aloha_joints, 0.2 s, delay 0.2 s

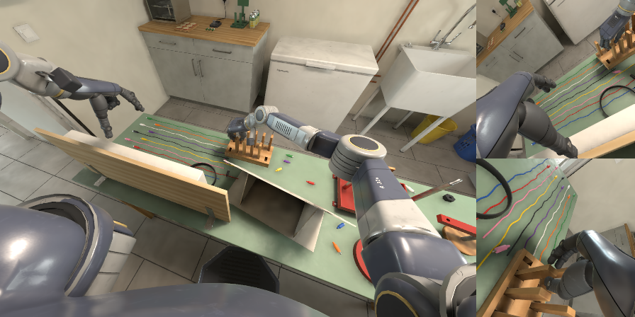R joints 0 75 -91 42 102 -40 -54, 632 100 901, 25 1 -97, 17 98 5, 20, tips 15 29 125, 24 64 126, 7 64 125, -10 40 66, -22 40 59. L joints 89 84 -52 107 91 -92 6, 402 381 1172, 0 0 -100, -98 18 0, 96, tips 15 12 123, 23 -106 124, 6 -106 125, -10 -40 66, -21 -39 60. Torso joints 618. Base. Camera 106 13 1470, 58 9 -81, 15 -99 0
[1.549, 1.472, -0.902, 1.865, 1.593, -1.597, 0.112, 1.00, 0.015, 0.012, 0.123, 0.023, -0.106, 0.124, 0.006, -0.106, 0.125, -0.010, -0.040, 0.066, -0.021, -0.039, 0.060, 0.007, 1.303, -1.589, 0.731, 1.782, -0.690, -0.947, 0.20, 0.015, 0.029, 0.125, 0.024, 0.064, 0.126, 0.007, 0.064, 0.125, -0.010, 0.040, 0.066, -0.022, 0.040, 0.059, 0.618, 0.000, 0.000, 0.000]

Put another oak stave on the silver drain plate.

[1.549, 1.472, -0.902, 1.865, 1.593, -1.597, 0.112, 1.00, 0.015, 0.012, 0.123, 0.023, -0.106, 0.124, 0.006, -0.106, 0.125, -0.010, -0.040, 0.066, -0.021, -0.039, 0.060, -0.002, 1.288, -1.580, 0.711, 1.783, -0.688, -0.970, 0.00, 0.015, 0.038, 0.125, 0.024, 0.054, 0.126, 0.007, 0.056, 0.125, -0.010, 0.040, 0.066, -0.021, 0.040, 0.059, 0.618, 0.000, 0.000, 0.000]
